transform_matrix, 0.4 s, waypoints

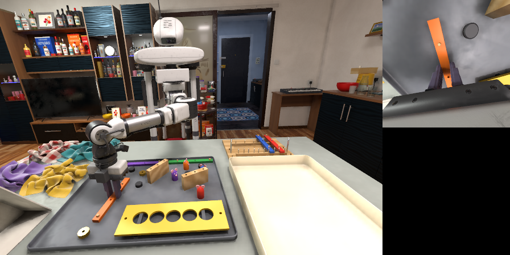R 792 -305 17, 0 1 -100, 34 94 1, 19. Base. Camera 1324 -146 411, -92 21 -33, 23 97 -4
matrix: -0.941 0.338 -0.002 0.792 0.338 0.941 0.009 -0.305 0.005 0.008 -1.000 0.017; gripper: 0.019
base: 0.000 0.000 0.000

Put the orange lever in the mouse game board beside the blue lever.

matrix: -0.965 0.263 -0.010 0.788 0.263 0.965 0.009 -0.291 0.012 0.006 -1.000 0.097; gripper: 0.000
